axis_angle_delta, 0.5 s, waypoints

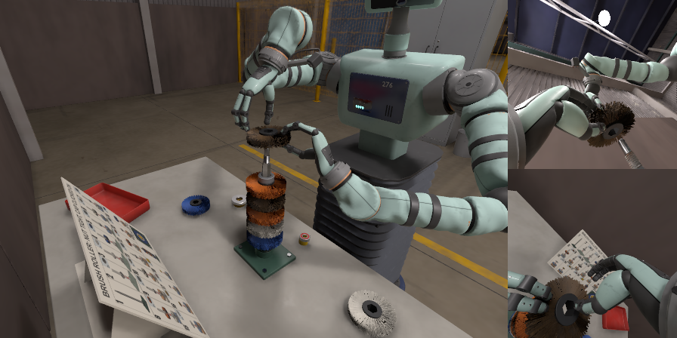R 575 4 403, 0 0 -100, 100 0 0, 46, tips 13 10 104, 20 68 105, 5 69 105. L 525 46 368, 37 -93 0, 0 0 -100, 17, tips 13 -24 104, 19 -54 105, 5 -54 105. Base. Camera 922 442 585, -54 -70 -46, -79 61 0

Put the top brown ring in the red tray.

right position: -0.1 0.1 -3.0; gripper: 4.6; thumb: 0.0 0.0 0.0; index: 0.0 0.0 0.0; middle: 0.0 -0.1 0.0
left position: 0.0 -0.2 0.0; gripper: 0.2; thumb: 0.1 -2.4 -0.9; index: -0.1 1.1 -0.4; middle: -0.1 1.0 -0.4
base: 0.0 0.0 0.0
